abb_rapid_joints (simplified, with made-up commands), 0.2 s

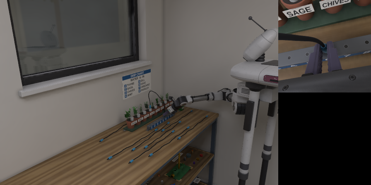R joints 51 85 -96 110 42 -57 62, 862 73 918, 72 15 -67, 21 -98 1, 11. Torso joints 652. Base. Camera -434 1386 1660, 75 -60 -28, -63 -77 -3
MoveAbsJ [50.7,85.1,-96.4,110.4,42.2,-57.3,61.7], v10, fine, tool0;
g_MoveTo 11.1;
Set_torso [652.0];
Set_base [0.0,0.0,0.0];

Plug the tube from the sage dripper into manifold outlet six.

MoveAbsJ [50.0,84.1,-97.8,108.9,42.5,-57.0,61.1], v80, fine, tool0;
g_MoveTo 0.0;
Set_torso [650.8];
Set_base [0.1,0.1,0.0];
